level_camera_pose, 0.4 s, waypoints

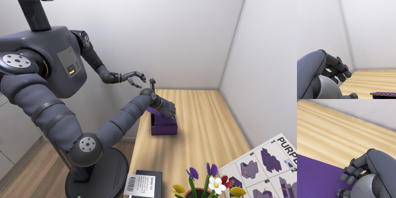R 74 518 603, -6 90 44, 100 9 -4, 15, tips 14 31 125, 21 60 125, 4 61 125, -13 61 122, -27 63 110. L -61 442 807, 75 65 -14, -63 63 -45, 31, tips 15 -24 125, 21 -70 125, 4 -70 125, -13 -70 122, -28 -72 110. Base. Camera 660, -2 57 82, 100 4 0
R519630401494590544600509496015t500500500i500500500m500500500r500500500l500500500 L485611452575565486437563455031t500500500i500500500m500500500r500500500l500500500 B500500500

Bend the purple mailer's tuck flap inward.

R521627401494590544600509496013t501501500i500501500 L485607440575565494435574483032t500501500r500499500
